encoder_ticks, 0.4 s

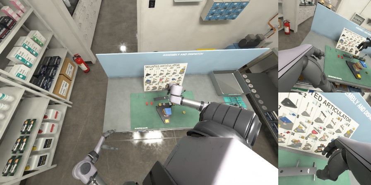R joints -40 40 114 -3 -70 94, 242 -502 172, -5 7 -100, 40 -91 -9, 47, tips 15 15 124, 23 77 126, 5 77 125, -11 40 66, -27 38 59. L joints -14 6 120 60 -90 8, 297 94 244, -50 -67 -55, -86 47 21, 96, tips 15 12 123, 26 -105 124, 5 -106 125, -16 -106 122, -40 -102 103. Torso joints 752. Base. Head -48 66. Camera 200 -44 962, 27 -30 -91, -74 -67 0
1597,2502,3344,2019,1256,3118,47,15,15,124,23,77,126,5,77,125,-11,40,66,-27,38,59,1889,2116,3412,2731,1023,2137,96,15,12,123,26,-105,124,5,-106,125,-16,-106,122,-40,-102,103,752,0,0,2048,1502,2799

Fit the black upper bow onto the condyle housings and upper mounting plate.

1511,2615,3288,2136,1614,2747,47,15,16,124,23,78,126,5,78,125,-12,40,65,-27,38,60,1889,2116,3413,2731,1023,2137,96,15,12,123,26,-105,124,5,-106,125,-16,-106,122,-40,-102,103,752,0,0,2048,1502,2799
